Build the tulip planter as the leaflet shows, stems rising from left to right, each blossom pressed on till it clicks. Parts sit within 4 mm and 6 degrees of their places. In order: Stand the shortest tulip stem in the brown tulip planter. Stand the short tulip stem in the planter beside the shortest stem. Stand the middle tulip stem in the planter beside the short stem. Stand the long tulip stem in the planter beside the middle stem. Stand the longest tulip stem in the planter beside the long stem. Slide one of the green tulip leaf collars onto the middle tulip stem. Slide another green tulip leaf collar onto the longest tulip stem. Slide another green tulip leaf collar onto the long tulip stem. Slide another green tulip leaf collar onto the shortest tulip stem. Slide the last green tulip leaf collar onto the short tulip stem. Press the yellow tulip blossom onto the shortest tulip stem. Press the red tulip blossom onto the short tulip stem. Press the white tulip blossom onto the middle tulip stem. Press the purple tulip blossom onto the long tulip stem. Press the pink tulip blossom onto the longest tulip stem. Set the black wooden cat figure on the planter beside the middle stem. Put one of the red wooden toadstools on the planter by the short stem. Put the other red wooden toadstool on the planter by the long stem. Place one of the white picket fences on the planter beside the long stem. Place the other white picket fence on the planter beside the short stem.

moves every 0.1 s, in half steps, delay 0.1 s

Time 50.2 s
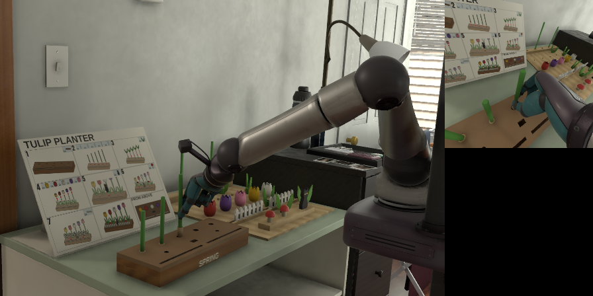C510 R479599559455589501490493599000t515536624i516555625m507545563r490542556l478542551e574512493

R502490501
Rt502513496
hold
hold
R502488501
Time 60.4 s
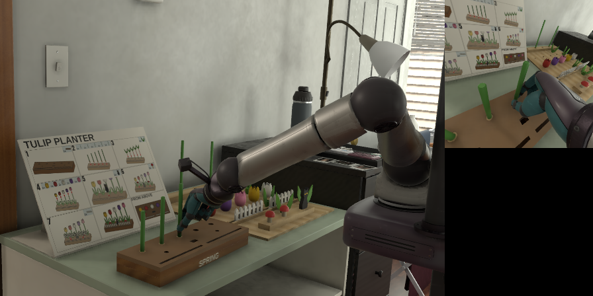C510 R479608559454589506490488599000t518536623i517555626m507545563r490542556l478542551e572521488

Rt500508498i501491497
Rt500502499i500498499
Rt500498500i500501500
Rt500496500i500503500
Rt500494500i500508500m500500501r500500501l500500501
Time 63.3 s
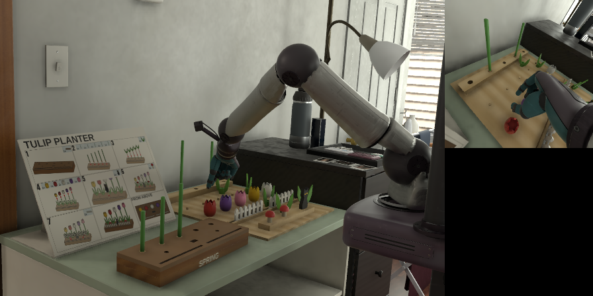C510 R495601656466593510528500596010t515529624i516564626m506543574r490540566l479539559e543507557

R520494636
R521494639
R519494638
R519494638
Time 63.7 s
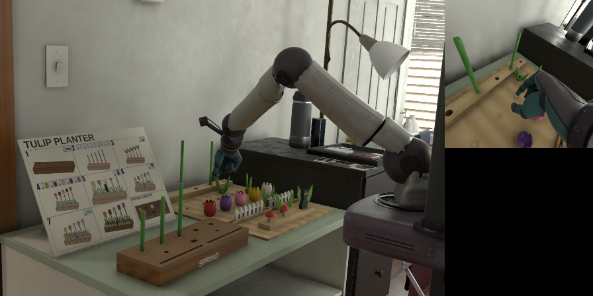C510 R498601677466594510528500596010t515529624i516564626m506543574r490540566l479539559e544510578

R518494636
R516496631
R510498616
R504502592
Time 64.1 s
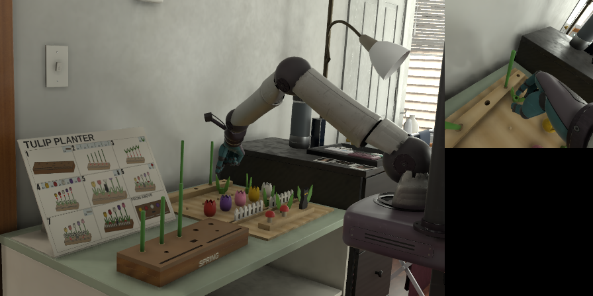C510 R500600700466594510528500596010t515529624i516564626m506543574r490540566l479539559e548517596

R497506558
R490510528
R488508509
R490504503
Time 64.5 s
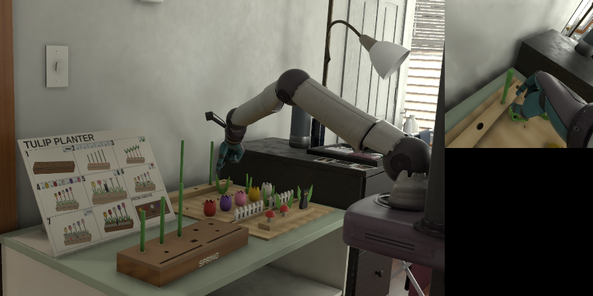C510 R499602710466594510528500596010t515529624i516564626m506543574r490540566l479539559e548523603

hold
R500500500
hold
hold
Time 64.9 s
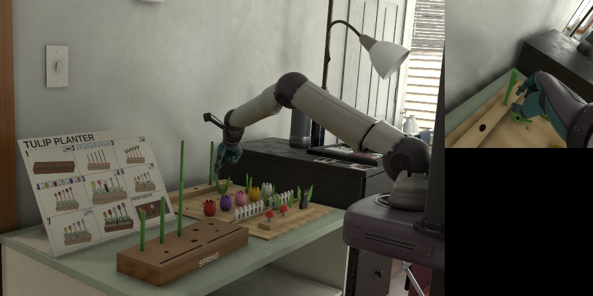C510 R498602710466593510528500596010t515529624i516564626m506543574r490540566l479539559e548524603

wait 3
R501500496
hold
hold
R503498499
hold
hold
R490506503
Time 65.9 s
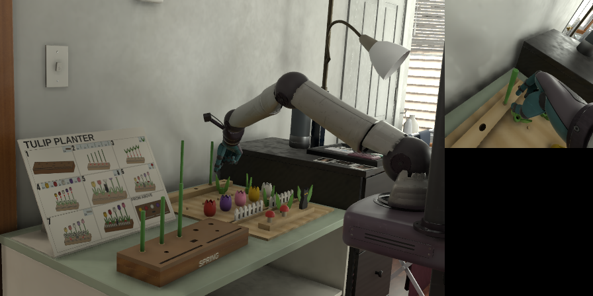C510 R498602710466593510528500596010t515529624i516564626m506543574r490540566l479539559e548523603

R480514508
R471522509
R471520509
R481514506
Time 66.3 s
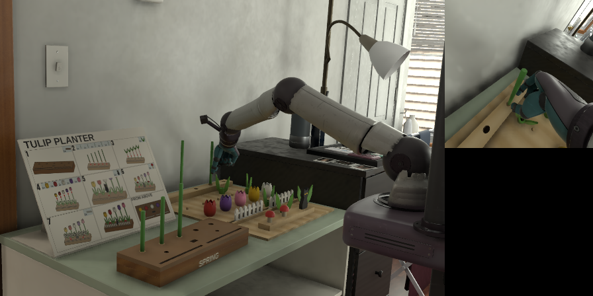C510 R493605711466594510528500596010t515529624i516564626m506543574r490540566l479539559e547529605

hold
hold
R501498498
Rt500505500i500494500
hold
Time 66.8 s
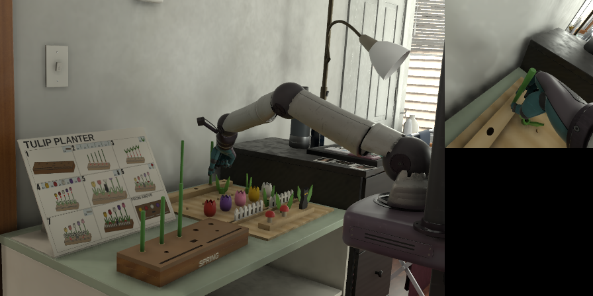C510 R493606712466593510528500596009t515529624i516564626m506543574r490540566l479539559e546531605

Rt500505500i500493500
Rt500505500i501493500
Rt500505500i501493500
Rt500502499i501496498
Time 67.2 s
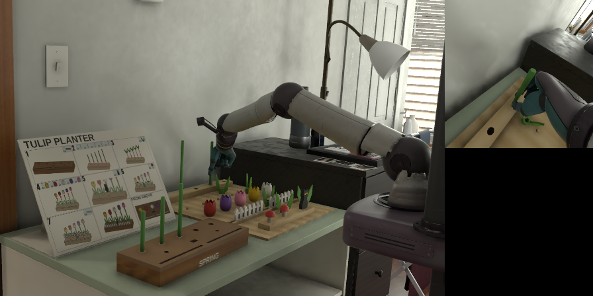C510 R493606712466593510528500596000t515535625i516557627m506543574r490540566l479539559e546531605

Rt501508497i502491496m500500499r500500499l500500499
Rt501514495i502487494m500500497r500500497l500500497
R503496499t501516495i502486495l501500497
R503486499i502486495m500500497r500500497
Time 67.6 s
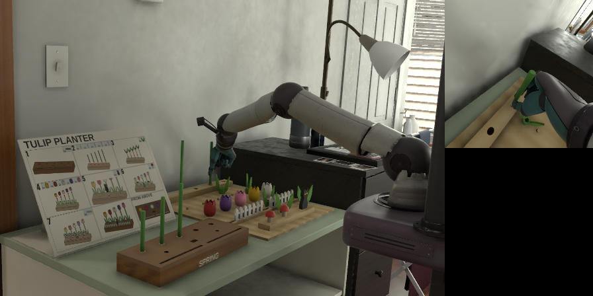C510 R493606712466593510528500596000t515536624i516555625m506544572r490540563l479539557e546531605

R503476499t502514495m500500497r500500497l501501498
R503466499m500500497l500500498
R503462499m500500497r500500497l500500498
R502470501m500500497r500500497l500500498
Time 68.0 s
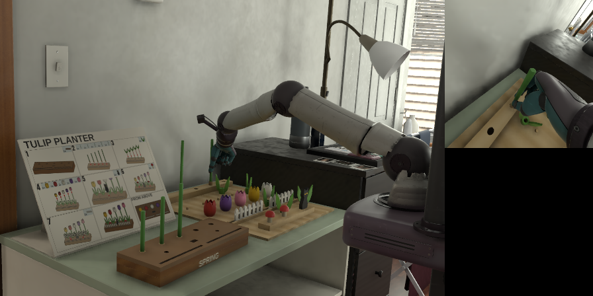C510 R493602712466593510528500596000t515536624i516556626m506544569r490540561l479540555e547528605

R502482501
Rm500500497r500501498l500501498
hold
R501498498
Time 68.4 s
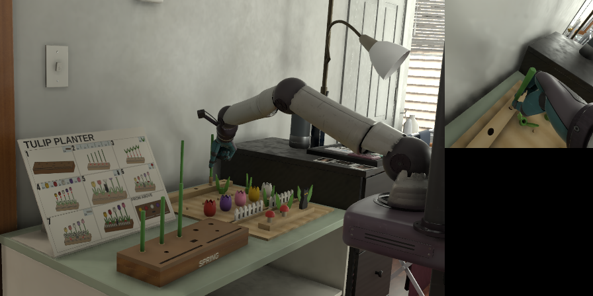C510 R493599712466593510528500596000t515536624i516556626m507544565r491541558l479540552e547527605

Rm500501498r499501499l500501499
R498494489
R493484472
R484474443r500501499
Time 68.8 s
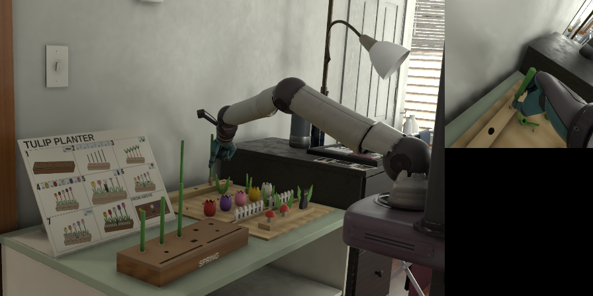C510 R492598709466593510528500596000t515536624i516556626m507545563r490542557l478541551e547526603

R473470412
R465472388
R461474374
R463476369
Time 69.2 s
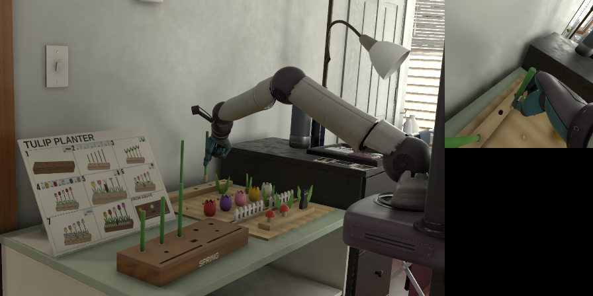C510 R487594694466593511528499596000t515536624i516556626m507545563r490542556l478541551e543518589

R471478365
R480480364500498500500
R489484363
R498488361
